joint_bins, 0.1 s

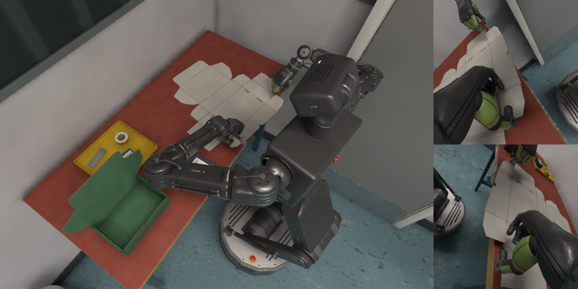R joints -23 71 17 108 107 -75 -70, 323 -372 916, 0 2 -100, 23 97 2, 19, tips 17 23 107, 17 70 107, 6 43 74, -10 40 66, -22 39 60. L joints 82 34 -103 125 69 -43 10, 308 -13 917, -1 1 -100, -8 100 1, 21, tips 17 -22 106, 17 -72 108, 6 -43 74, -10 -40 66, -21 -39 60. Torso joints 456. Base. Camera -55 546 1969, 33 -39 -86, -73 -68 3

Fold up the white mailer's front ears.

132 126 123 124 134 123 116 55 128 129 128 128 131 129 128 128 128 128 128 128 128 128 128 127 138 124 127 141 141 105 50 128 129 128 128 128 128 128 128 128 128 129 128 128 129 128 128 128 128 128
